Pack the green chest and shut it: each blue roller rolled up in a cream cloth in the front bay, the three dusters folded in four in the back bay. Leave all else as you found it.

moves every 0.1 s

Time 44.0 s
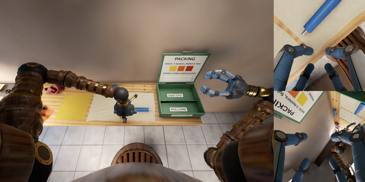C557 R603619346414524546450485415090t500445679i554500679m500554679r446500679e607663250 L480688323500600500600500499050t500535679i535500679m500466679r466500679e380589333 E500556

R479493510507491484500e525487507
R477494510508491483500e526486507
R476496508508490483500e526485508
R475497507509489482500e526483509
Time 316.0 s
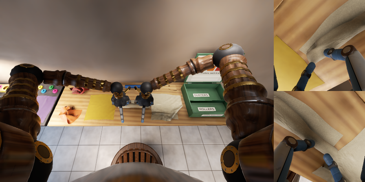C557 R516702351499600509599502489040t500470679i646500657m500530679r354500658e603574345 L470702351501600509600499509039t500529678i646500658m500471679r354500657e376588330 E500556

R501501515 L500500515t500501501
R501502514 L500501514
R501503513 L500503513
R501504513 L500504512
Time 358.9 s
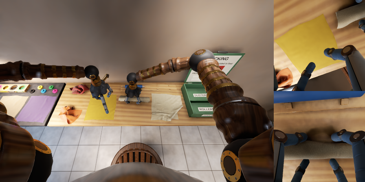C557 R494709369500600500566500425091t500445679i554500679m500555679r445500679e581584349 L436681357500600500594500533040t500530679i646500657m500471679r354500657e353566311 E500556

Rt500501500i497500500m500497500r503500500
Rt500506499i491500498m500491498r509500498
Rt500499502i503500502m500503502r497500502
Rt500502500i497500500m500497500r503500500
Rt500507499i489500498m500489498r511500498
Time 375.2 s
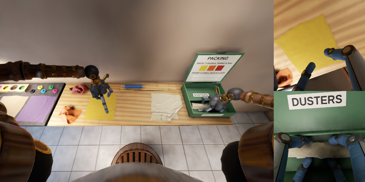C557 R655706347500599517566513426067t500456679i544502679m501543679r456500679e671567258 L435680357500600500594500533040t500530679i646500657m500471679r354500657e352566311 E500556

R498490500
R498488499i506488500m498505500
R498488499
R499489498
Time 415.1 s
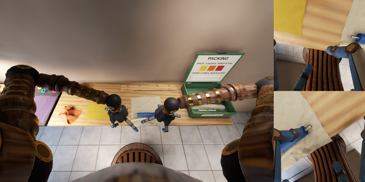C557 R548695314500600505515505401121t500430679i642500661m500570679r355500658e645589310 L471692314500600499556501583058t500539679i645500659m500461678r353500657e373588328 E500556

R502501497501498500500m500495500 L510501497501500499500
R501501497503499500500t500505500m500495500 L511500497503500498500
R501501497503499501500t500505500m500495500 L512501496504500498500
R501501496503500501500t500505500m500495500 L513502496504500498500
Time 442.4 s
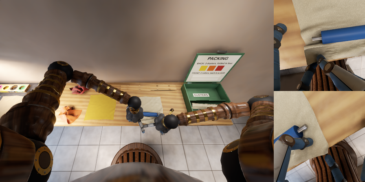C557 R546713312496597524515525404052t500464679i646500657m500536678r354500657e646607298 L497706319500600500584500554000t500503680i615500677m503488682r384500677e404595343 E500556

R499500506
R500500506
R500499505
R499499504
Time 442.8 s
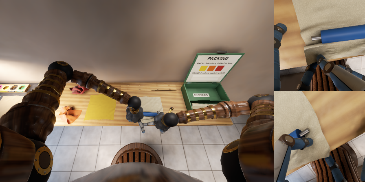C557 R546713315496597524515524404052t500464679i646500657m500536678r354500657e645606299 L497706319500600500584500554000t500503680i615500677m503488682r384500677e404595343 E500556

R499499502498500500500t500503499i498500502m500496499r502500502
R499499501497500499500t500507497i493500506m500490496r506500505
R499498500496500499500t500511495i493500506m500484493r507500506
R499498500496500499500i492500506r508500506
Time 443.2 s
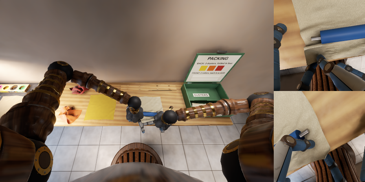C557 R546712315497598519515519403037t500473675i640500662m499529676r359500662e645605301 L497706319500600500584500554000t500503680i615500677m503488682r384500677e404595343 E500556

R499497501496500499500i492500506m501489496r508500506
R499497502496500499500t500498502i492500506m501496499r508500506
R499498502496500499500t500495503i492500505m501501501r508500505
R500498502496500499500t500496503i493500505m501500501r507500504
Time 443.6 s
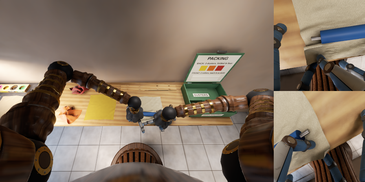C557 R546712315498599513515513402036t500472676i630500669m499528676r369500669e644603304 L497706319500600500584500554000t500503680i615500677m503488682r384500677e404595343 E500556

R500498502495500499500t500494503i514500489m501506503r486500489
R499498501495500499500
R499498501495500499500t500501500i512500491m500498500r488500491
R500498501495500499500t500507498i498500502m500489496r503500502
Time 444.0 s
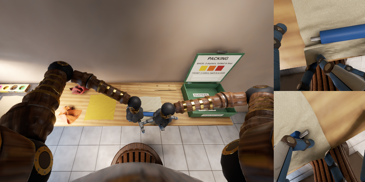C557 R546711316500600505515505401041t500470678i644500659m500530678r356500659e642601307 L497706319500600500584500554000t500503680i615500677m503488682r384500677e404595343 E500556

R500498501495500500500t500513494i492500506m500480490r508500506
R499498501496500500500t500516492i492500506m500477488r508500506
R498499501497500499500t500512494i492500506r508500506
R499499501498500499500t500490506i509500492m500514509r491500493
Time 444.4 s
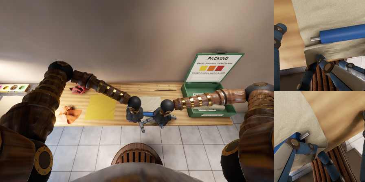C557 R546711316500600500515500401002t500486670i635500667m500508667r366500666e641599310 L497706319500600500584500554000t500503680i615500677m503488682r384500677e404595343 E500556

R500499502498500500500t500490506i509500493m500513509r491500493
R500499501497500500500t500498502i502500498m500503503r498500498
R499499500t500495503i504500496m500508504r496500496
Rt500493504i503500497
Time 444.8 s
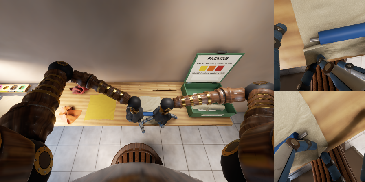C557 R546710317500600497515497401025t500476677i642500661m500521676r358500660e641598311 L497706319500600500584500554000t500503680i615500677m503488682r384500677e404595343 E500556

Rt500494503
hold
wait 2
Rt500502500m500499500
R499499498501500500500t500505498i499500501m500494497r501500501
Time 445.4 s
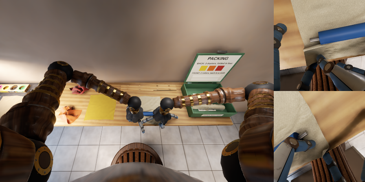C557 R546710317500600497515497401034t500473679i646500658m500527679r354500657e641598311 L497706319500600500584500554000t500503680i615500677m503488682r384500677e404595343 E500556

Rt500511494i496500504m500484492r503500503
R500499497501500500500t500517491i493500506m500475486r506500505
R500500497502500500500t500516491i492500506m500477486r508500506
Rt500495505i503500497m500509507r497500498
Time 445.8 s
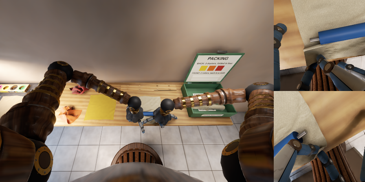C557 R546710316500600499515499401000t500488671i638500664m500507668r361500663e641598310 L497706319500600500584500554000t500503680i615500677m503488682r384500677e404595343 E500556

R499499498501500500500t500488507m500516510
R499499499501500500500t500496503i503500498m500504504r498500499
Rt500512493i495500504m500483490r506500505
Rt500520490i492500506m500473484r508500507
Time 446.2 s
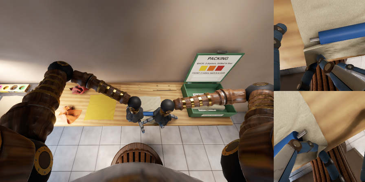C557 R546710316500600500515500401000t500488673i641500662m500508671r359500662e641599309 L497706319500600500584500554000t500503680i615500677m503488682r384500677e404595343 E500556

Rt500500504i504500497m500508506r497500497
Rt500496505i506500495m500510506
Rt500503500i501500499m500498499r498500498
Rt500514491i493500506m500481488r503500502
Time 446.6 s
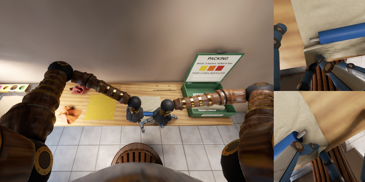C557 R546710316500600500515500401003t500489676i642500660m500512674r360500662e641599309 L497706319500600500584500554000t500503680i615500677m503488682r384500677e404595343 E500556

Rt500517489i492500506m500477485r506500505
Rt500512492i492500506m500482488r506500505
Ri492500506r505500503
Ri492500505r504500503
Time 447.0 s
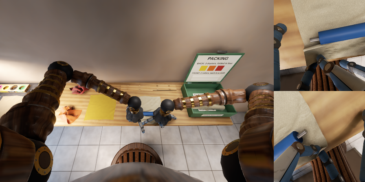C557 R546710316500600500515500401000t500491674i633500668m500509673r369500669e641599309 L497706319500600500584500554000t500503680i615500677m503488682r384500677e404595343 E500556

Ri492500505r504500502
Ri492500505r505500503
Ri492500505r503500502
Ri492500504r505500503
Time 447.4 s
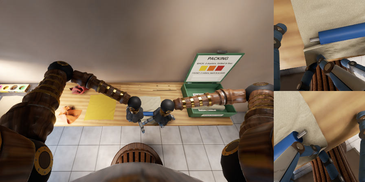C557 R546710316500600500515500401000t500491674i623500674m500509673r372500672e641599309 L497706319500600500584500554000t500503680i615500677m503488682r384500677e404595343 E500556

Ri495500502
Ri497500501r503500501
Ri496500501r502500501
Rr503500501
Rr504500502
hold
Rr504500502
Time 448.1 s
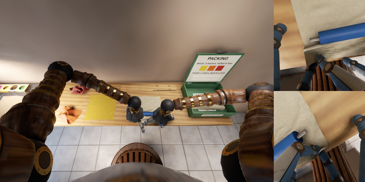C557 R546710316500600500515500401000t500491674i615500677m500509673r381500676e641599309 L497706319500600500584500554000t500503680i615500677m503488682r384500677e404595343 E500556

hold
hold
R500496500 L499497499500499500500
R500492501499500500500r501500500 L499494500499498500500
R500489502 L499492501499497500500
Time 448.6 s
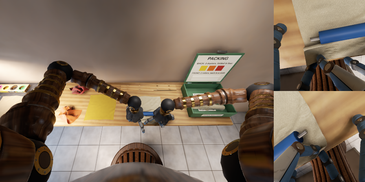C557 R547709317500600499515499401000t500491674i615500677m500509673r383500677e642597310 L497704319500600500583500555000t500503680i615500677m503488682r384500677e404595343 E500556

R500489503499500500500r501500500 L499491501499497500500
R500488503499500500500 L498491501499497500500
R500488504499500500500 L497492502499497500500
R500489504499500500500 L498492503499497500500
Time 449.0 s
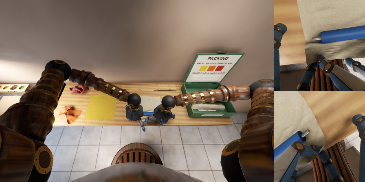C557 R547704318500600498515498401000t500491674i615500677m500509673r384500677e643594311 L497701320500600498581501559000t500503680i615500677m503488682r384500677e402593342 E500556

R501490505498500500500 L498493503498497500500
R501492506497500500500 L498494504497497500500
R500494507496500500500 L498495505496496500500
R500494509496500500500 L498496508496496501500
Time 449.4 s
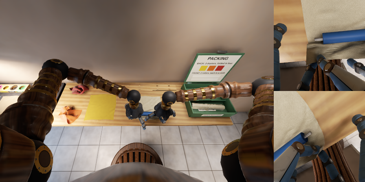C557 R547700321500600493515494401000t500491674i615500677m500509673r384500677e643590312 L496698322500600494577504563000t500503680i615500677m503488682r384500677e400592342 E500556

R500495510496500500500 L498496509496496501500
R500495510495500500500 L499496510496496500500
R500496511495500499500 L499497511495496500500
R500497511496500499500 L499498511495496500500
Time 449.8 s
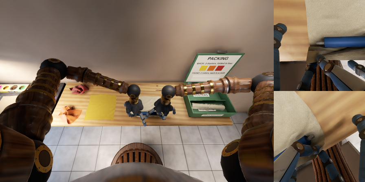C557 R548699326500599486515486402000t500491674i615500677m500509673r384500677e641587315 L496697327500599487573509567000t500503680i615500677m503488682r384500677e399591342 E500556

R500498511496500500500 L499499510496496500500
R500499510495500500500 L499500510496497500500
R500500510495500500500 L499501511496498501500
R500502512496500500500 L499503512496498501500
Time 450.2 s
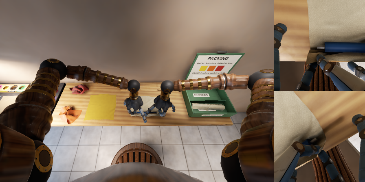C557 R548698331500598479515479403000t500491674i615500677m500509673r384500677e639586318 L496697332500598480570514570000t500503680i615500677m503488682r384500677e399591342 E500556

R500504512496500500500 L499505513496497501500
R500505511496500500500 L499506513496497500500
R500505511496500500500 L499506512496498500500
R499505510496500500500 L499506511496498500500
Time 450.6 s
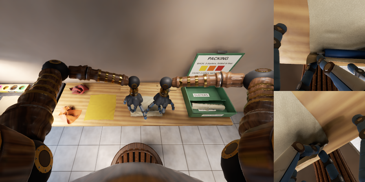C557 R548701336500596473515473405000t500491674i615500677m500509673r384500677e636587320 L496700337500596474567520571000t500503680i615500677m503488682r384500677e400593341 E500556

R499504509496500500500 L499506510495498501500
R500504507496500500500 L499506508496498501500
R499503505496500500500 L500505506497498500500
R499501502 L500502503498499500500
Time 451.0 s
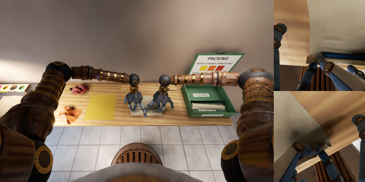C557 R548703339499594466515467407000t500491674i615500677m500509673r384500677e633590322 L496702341500594467565525572000t500503680i615500677m503488682r384500677e402596341 E500556

hold
L499499499
hold
hold
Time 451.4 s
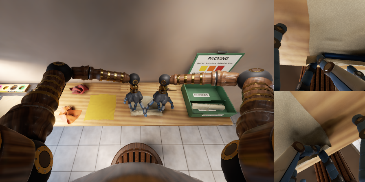C557 R548703339499594466515467407000t500491674i615500677m500509673r384500677e633590322 L496702341500594466565526572000t500503680i615500677m503488682r384500677e403596342 E500556

R499501501 L499501501
R499502502 L499501502502500500500
R499502503 L500501503
R499501504 L500501504503500500500
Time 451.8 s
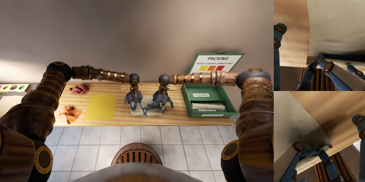C557 R548703340499594466515467407000t500491674i615500677m500509673r384500677e632590322 L496703343500595468565525572000t500503680i615500677m503488682r384500677e403596342 E500556

R499501505 L500502504
R499501504 L500501504502500500500i501500500m497534477
R499500503 L500500503502500500500t500485491i508500496m497526483r492500496
R499499502 L500500502t500495496i520500489m497516491r481500490
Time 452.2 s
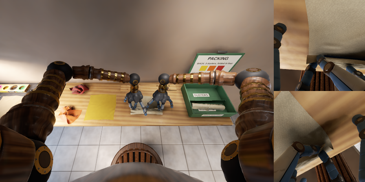C557 R548704343499594466515466407000t500491674i615500677m500509673r384500677e631590323 L497704345500596471565522573000t500503681i617500676m503488682r383500677e403595342 E500556

R499499502501500500500 L500500501501500500500t500508498i522500487m497502496r477500486
R499500502502500500500t500510494m500485490r501500500 L500500501t500506500i520500487m496506497r480500486
R499500501t500507496m500488493 L500500501501500500500t500509498i514500489m496499497r488500490
R499499501501500500500t500506496m500490494r500499500 L500500501t500504498m497500499r490500491
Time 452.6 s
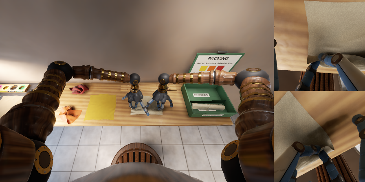C557 R548704344499595467515468406000t500491675i615500677m500509674r385500677e631590323 L497704346500596472565522573000t500511680i642500661m500491679r361500664e404595342 E500556

R499499501501500500500t500502498i508500497m500494497r492500496 L500499501502500500500t500508497m499493499r492500493
R499499501502500500500t500495502i520500490m500504502r479500489 L500499501t500502500i503500497m500496501r495500496
R499499501t500488504i524500486m500512505r476500486 L500500500t500506501m501491501r495500496
R499499501i518500488r481500487 L501500500t500503501i504500496m501494501r498500498
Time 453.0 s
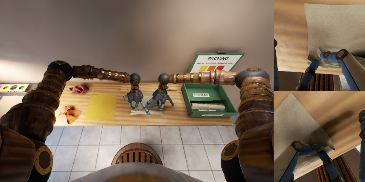C557 R548704345499595469515470406007t500486676i633500668m500512675r367500668e631590323 L497704347499596474565520573012t500517678i643500660m500485678r355500658e404595342 E500556

R499499502501500499500t500490503i511500491m500512504r488500490 L501499501501500500500t500507500m500491500
R499500502502500499500t500496501i508500493m500505502r492500493 L501499501t500502500m500497500r499500499
R499500501t500495500m500506501 L500499501501500500500t500506500m500493500r497500497
R499499501501500500500t500498500m500502500 L500500501t500503500m500497500r497500497
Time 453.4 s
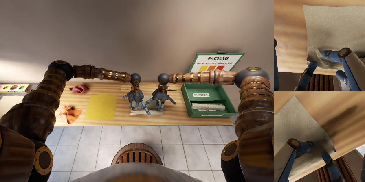C557 R548704346500596471515471405027t500476679i645500659m500523679r355500658e631590324 L498704347499597475565520574024t500522679i643500660m500478678r356500660e405594343 E500556

R499499502t500495500m500506500 L501499502501500500500t500507500m500493500
R499499503502500500500m500504500 L501499502502500500500r497500497
R499499504503499501500 L500499503503500499500
R500498504504498501500t500498500m500502500 L500500504503501499500
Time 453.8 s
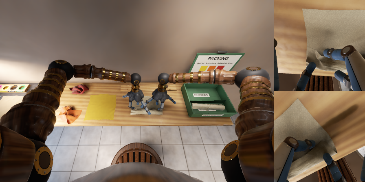C557 R548704348500596473516474405037t500472679i646500658m500528679r354500657e631589324 L498704349500597477565518574037t500529679i643500660m500472678r356500660e405594343 E500556

R499498505505497500500 L500499505503501500500m500499500
R499499507505497500500 L500499506504501500500
R499499507505497501500 L500499507504501500500
R499499506505497501500m500501500 L500500507503501500500t500501500m500499500
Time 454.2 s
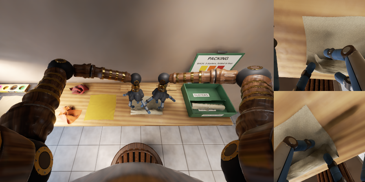C557 R548704351500598480520481404039t500471679i646500658m500529679r354500657e631588324 L499704352499598482566514574038t500529679i643500660m500471678r356500660e406593343 E500556

R499499505505497500500 L500499505503501499500
R499499504504498500500 L500499504504501499500
hold
R499499500501499500500
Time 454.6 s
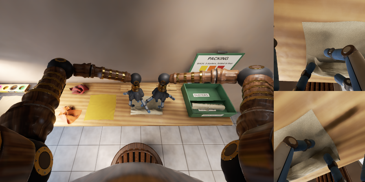C557 R548704353500599485523486404040t500471679i646500658m500530679r354500657e632587324 L499704354500599486567510574040t500530679i643500660m500471678r356500660e406592344 E500556

hold
hold
R499497498502495501500 L499497498501503500500
R499495496503489501500 L499494496503506500500
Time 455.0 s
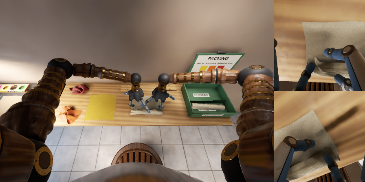C557 R547704353500599487527487405040t500471679i646500658m500530679r354500657e632586324 L499704354500599487568510572040t500530679i643500660m500471678r356500660e406591344 E500556

R498493495503486501500 L499492494503507499500
R496491495503486501500 L499492494503507499500
R496491494503487501500 L499492493503507499500
R497493494502487502500 L499493493503507500500
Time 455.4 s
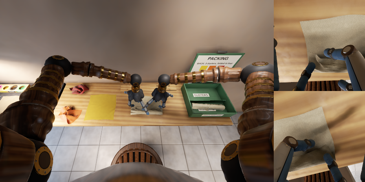C557 R546701352501600491546492412040t500471679i646500658m500530679r354500657e632582325 L499701352500600492576505565040t500530679i643500660m500471678r356500660e405588344 E500556

R497494494502487502500 L499494493503507500500
R497496493503487501500 L500495492502507499500
R497498491503486500500 L500498491502507499500r498500498
R497499491502487500500 L499499490502508500500r498500498
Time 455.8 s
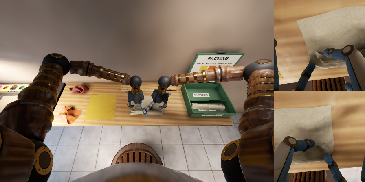C557 R545699349500600495564496423040t500471679i646500658m500530679r355499658e633579325 L499699349500600496583502556040t500530679i643500660m500471678r356500659e404586345 E500556

R497499490502487500500 L499500490502508501500r497500498
R498499488502487500500 L500500489503508500500
R498499486502487500500 L500500487503508500500
R497499485502487500500 L499500486502509500500
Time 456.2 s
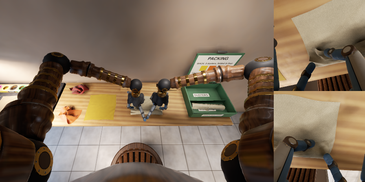C557 R545699345501600499578498437040t500471679i646500658m500530679r354500658e632577326 L499699345499600500589501546040t500530679i643500660m500471678r354500658e405585345 E500556

R497500485502487500500 L500500485502509500500
R498501485502487500500 L500500485502508500500
R498500486502487500500 L500500486502508500500
R499500486502487499500 L500500486502508500500
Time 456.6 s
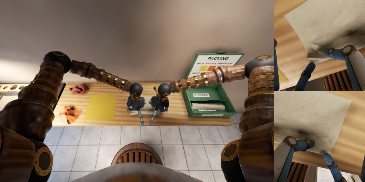C557 R544700339501600502589500454040t500471679i646500658m500530679r354500657e632576327 L499699339499600503594500533040t500530679i643500660m500471678r354500657e406584346 E500556

R498500486502487499500 L500501487502508501500r500500501
R498500487502487500500 L500501488502509501500
R499501489502487500500 L500501490502509500500
R499501491502487500500 L500501491502508500500
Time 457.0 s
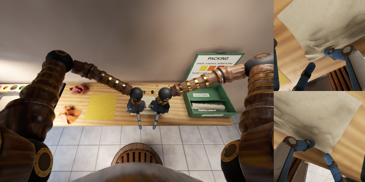C557 R543700334501600506596501473040t500471679i646500658m500530679r354500657e631574328 L499700335499600506598500521040t500530679i643500660m500471678r354500658e409583347 E500556

R499501493502487500500 L499501494502508500500
R499501496502488499500 L499501496502508500500
R499503497501493499500 L499503497502505500500
R499505498 L499505498
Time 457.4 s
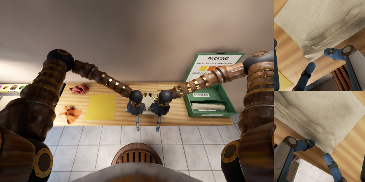C557 R543701332500600508599501489040t500471679i646500658m500530679r354500657e629573329 L499701333500600509599499510040t500530679i643500660m500471678r355500659e410582348 E500556

R499505499 L499505499
R499504500 L500505500
R500502502 L500503502
R500501506 L499501505t500501501
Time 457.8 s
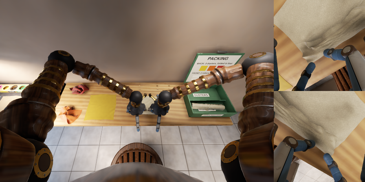C557 R543703333500600508599501489039t500471678i646500658m500530679r354500657e629574329 L500703334500600510599499510038t500528678i643500660m500471678r355500659e410584348 E500556

R500501510t500498501 L498500510
R500501512 L498500512t500502502
R501501512t500497501 L498501512
R501502511 L498502511
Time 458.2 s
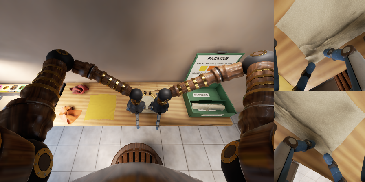C557 R543702338500600508599501489038t500472678i646500658m500530679r354500657e628572330 L500702338500600509599499510039t500529678i643500660m500471678r355500659e410582348 E500556

R500502510t500497501 L498503510t500503501
R500503509t500497502 L498503509
R500503508t500496502 L498504508
R501503508 L499504508t500503502
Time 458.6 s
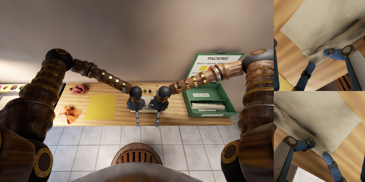C557 R543703342500600508599501489038t500472678i646500658m500530679r354500657e628571331 L500702343501600509599498510039t500529678i643500660m500471678r355500659e409581348 E500556

R500504507 L498504507
R500504506t500495503 L498504506
R500504504 L499504504t500503502
R500504502 L499504502
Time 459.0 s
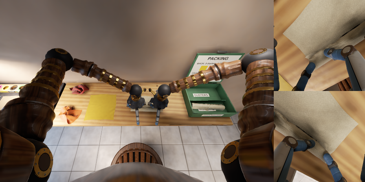C557 R543703345500600508599501489039t500471678i646500658m500530679r354500657e627571331 L500703346501600510599498510040t500529679i643500660m500471678r355500659e409581348 E500556

L499503500
R499503498t500495502 L499503499
hold
Rt500502499 Lt500499499
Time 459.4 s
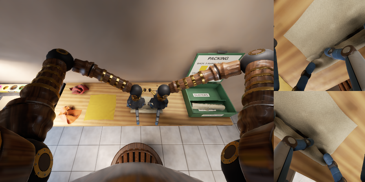C557 R543704345500600508599501489044t500466681i646500658m500530679r354500657e626572331 L500704346500600509599499510042t500532680i643500660m500471678r355500659e410582348 E500556

Rt500504498
Lt500498499
hold
hold
